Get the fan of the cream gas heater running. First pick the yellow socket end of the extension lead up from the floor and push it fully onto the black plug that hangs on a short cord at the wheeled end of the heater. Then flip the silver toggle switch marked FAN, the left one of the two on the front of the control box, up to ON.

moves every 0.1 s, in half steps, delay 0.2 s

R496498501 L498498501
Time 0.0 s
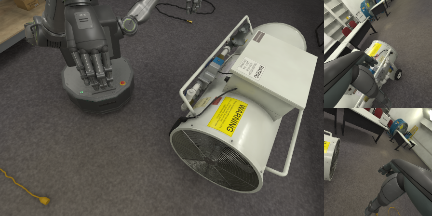C557 R465596345500600500539500408114t518487647i525624648m505625649r485625645l467623622e406606394 L539606477500600500461500592114t518513647i525376648m505376649r485375645l467377622e529604568

hold
Li501500500r500512501l500503502
Li502500500m501500500r500549492l502526508
Li503500500m502500500r502570465l507563495
Lm502500500r503558437l509571461
Lm502500500r503527449l506545446
Lr501505475l501512458
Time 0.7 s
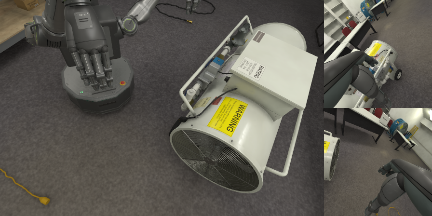C557 R465596345500600500539500408114t518487647i525624648m505625649r485625645l467623622e406606394 L539606477500600500462500592114t518513647i527376649m506376649r485426634l469410630e529604568

Ll500500484
Li500501500r500499495l500498493
R496504495t500503501i500496501m500496500r500496500l500497501 L497498497499502498500t500497501i500506501m500504500
R493514486502502499500t500507501i500493501m500493500r500493500l500495503 L497502491497506497500t500493501i500509501m500507500
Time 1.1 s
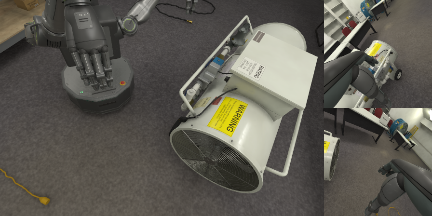C557 R465596345500600500539500408114t518487647i525624648m505625649r485625645l467623622e406606394 L539606477500600500462500592114t518513647i528376648m508376649r488453583l474455575e529604568

R486532467504504499500t500510501i500491500m500490500r500490500l500493504 L497506475494516496500t500490501i500511500m500510500
R477552444506506500500t500511500i500491500m500490500r500490500 L499512458491526493500t500489500i500510500m500510500
R470572424508506499500t500510500i500490500m500489500r500490500l501494503 L500518442486536490500t500490500i500510500m500511500
R465588411508508499500t500510500i500490500m500489500r500490500l500494502 L499524432483542487500t500490500i500510500m500511500
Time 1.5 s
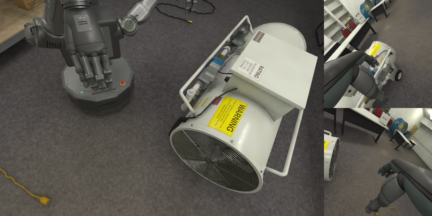C557 R464597343500600501538501407104t518495648i525616650m505618649r485618645l466618625e406607393 L539606476501600499464501593103t518506648i528386650m508383649r488452579l474453571e530604568

R461598406508510499500t500510500i500489500m500489500r500489500l500493503 L496528427482544485500t500490500i500511500m500511500
R458604404508510499500t500511500i500490500m500489500r500489500l500491502 L495530423480546486500t500489500i500509500m500511500
R453606407508510499500t500509500i500496500m500495500r500495500l500491501 L491530422480546486500t500491500i500504500m500505500
R449610408508510499500t500502500i500496500m500495500r500495500 L489532423480548486500t500497500i500503500m500505500
